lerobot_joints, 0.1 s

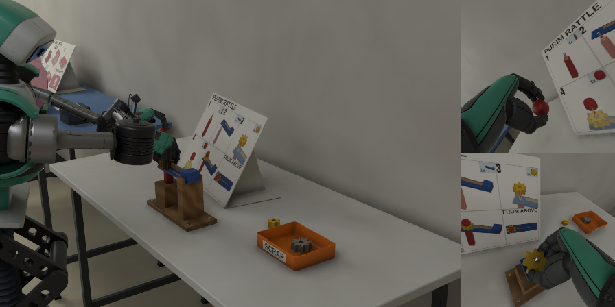R joints 89 -1 -92 97 36 -95 132, 465 175 908, 21 36 -91, 89 -46 2, 19, tips 14 23 124, 14 69 125, 6 45 62, -10 43 56, -22 42 50. L joints 104 101 -123 125 -20 -59 110, 489 490 913, 58 36 -73, -62 -38 -68, 25, tips 15 -27 124, 24 -66 126, 7 -67 125, -10 -43 56, -22 -42 51. Torso joints 219. Base. Camera 235 -1553 1484, 23 92 -31, 97 -25 -2
{"right_j1.pos": 89.1, "right_j2.pos": -0.6, "right_j3.pos": -91.8, "right_j4.pos": 97.2, "right_j5.pos": 35.6, "right_j6.pos": -94.5, "right_j7.pos": 131.8, "right_grip.pos": 20, "right_thumb_x.pos": 13.8, "right_thumb_y.pos": 23.2, "right_thumb_z.pos": 123.9, "right_index_x.pos": 14.4, "right_index_y.pos": 68.9, "right_index_z.pos": 125.1, "right_middle_x.pos": 6.3, "right_middle_y.pos": 44.9, "right_middle_z.pos": 62.5, "right_ring_x.pos": -10.0, "right_ring_y.pos": 43.3, "right_ring_z.pos": 55.8, "right_little_x.pos": -22.0, "right_little_y.pos": 42.0, "right_little_z.pos": 50.4, "left_j1.pos": 103.6, "left_j2.pos": 100.7, "left_j3.pos": -123.0, "left_j4.pos": 125.4, "left_j5.pos": -20.1, "left_j6.pos": -58.5, "left_j7.pos": 110.1, "left_grip.pos": 26, "left_thumb_x.pos": 14.7, "left_thumb_y.pos": -27.1, "left_thumb_z.pos": 124.2, "left_index_x.pos": 24.0, "left_index_y.pos": -65.9, "left_index_z.pos": 125.6, "left_middle_x.pos": 6.6, "left_middle_y.pos": -67.4, "left_middle_z.pos": 124.9, "left_ring_x.pos": -10.3, "left_ring_y.pos": -42.6, "left_ring_z.pos": 55.6, "left_little_x.pos": -22.0, "left_little_y.pos": -41.9, "left_little_z.pos": 50.8, "t1.pos": 218.7, "forward.pos": 0.0, "left.pos": 0.0, "turn_left.pos": 0.0}

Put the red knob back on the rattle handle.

{"right_j1.pos": 88.8, "right_j2.pos": -0.8, "right_j3.pos": -92.0, "right_j4.pos": 96.9, "right_j5.pos": 35.5, "right_j6.pos": -94.7, "right_j7.pos": 132.3, "right_grip.pos": 20, "right_thumb_x.pos": 13.8, "right_thumb_y.pos": 22.2, "right_thumb_z.pos": 123.9, "right_index_x.pos": 14.4, "right_index_y.pos": 69.9, "right_index_z.pos": 125.1, "right_middle_x.pos": 6.3, "right_middle_y.pos": 44.9, "right_middle_z.pos": 62.4, "right_ring_x.pos": -10.3, "right_ring_y.pos": 42.8, "right_ring_z.pos": 55.5, "right_little_x.pos": -21.6, "right_little_y.pos": 42.0, "right_little_z.pos": 50.3, "left_j1.pos": 103.6, "left_j2.pos": 100.7, "left_j3.pos": -122.9, "left_j4.pos": 125.4, "left_j5.pos": -20.0, "left_j6.pos": -58.5, "left_j7.pos": 110.1, "left_grip.pos": 10, "left_thumb_x.pos": 16.2, "left_thumb_y.pos": -40.9, "left_thumb_z.pos": 120.5, "left_index_x.pos": 22.7, "left_index_y.pos": -59.0, "left_index_z.pos": 123.8, "left_middle_x.pos": 6.5, "left_middle_y.pos": -60.6, "left_middle_z.pos": 122.7, "left_ring_x.pos": -10.7, "left_ring_y.pos": -42.1, "left_ring_z.pos": 56.1, "left_little_x.pos": -21.6, "left_little_y.pos": -41.9, "left_little_z.pos": 50.8, "t1.pos": 218.5, "forward.pos": 0.0, "left.pos": 0.0, "turn_left.pos": 0.0}
